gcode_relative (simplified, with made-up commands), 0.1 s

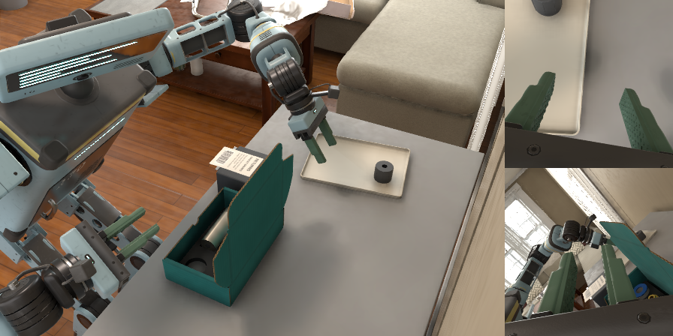R 504 -239 309, 29 95 9, 85 -22 -48, 26. L 614 303 114, 52 2 -86, 4 -100 0, 65. Base. Camera 957 -694 949, -37 67 -65, 88 47 -2

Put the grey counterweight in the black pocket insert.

T2 G91 G1 X18.5 Y12.7 Z-0.9
